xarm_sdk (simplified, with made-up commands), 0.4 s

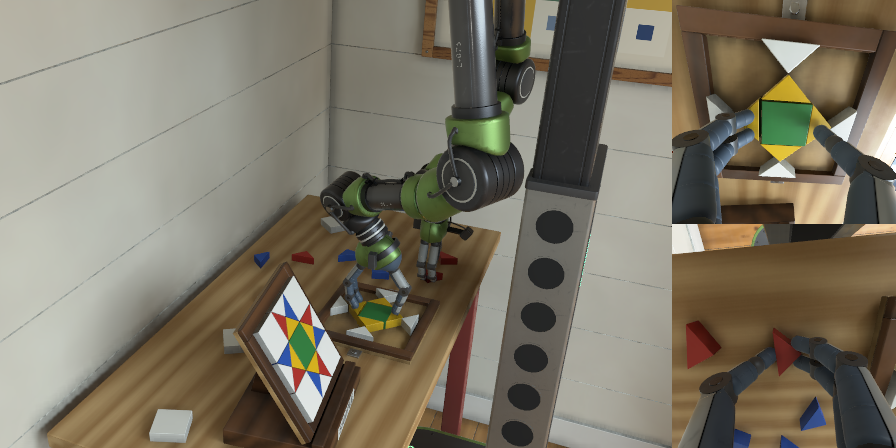R 136 -93 21, 0 0 -100, -1 100 0, 15, tips 0 -16 145, 12 16 146, -12 17 146. L 193 118 45, -1 -1 -100, -100 0 1, 65, tips 0 42 145, 12 -40 146, -12 -40 147. Base. Camera -176 1320 846, 32 -84 -45, -93 -37 3
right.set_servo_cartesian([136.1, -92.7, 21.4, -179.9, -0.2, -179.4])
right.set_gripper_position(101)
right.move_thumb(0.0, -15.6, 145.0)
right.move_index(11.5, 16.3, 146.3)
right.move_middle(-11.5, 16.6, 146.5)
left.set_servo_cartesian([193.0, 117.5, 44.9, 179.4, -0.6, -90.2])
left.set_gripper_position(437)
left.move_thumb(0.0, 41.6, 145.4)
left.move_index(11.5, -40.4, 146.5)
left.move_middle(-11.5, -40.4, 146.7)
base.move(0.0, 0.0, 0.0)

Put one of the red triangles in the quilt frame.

right.set_servo_cartesian([138.9, -87.6, 51.0, -180.9, 0.0, -176.4])
right.set_gripper_position(4)
right.move_thumb(0.0, -9.6, 142.9)
right.move_index(11.5, 10.7, 144.6)
right.move_middle(-11.5, 10.8, 144.6)
left.set_servo_cartesian([192.5, 117.8, 52.7, 179.4, -0.6, -90.2])
left.set_gripper_position(440)
left.move_thumb(0.0, 41.3, 145.4)
left.move_index(11.5, -40.6, 146.5)
left.move_middle(-11.5, -40.5, 146.7)
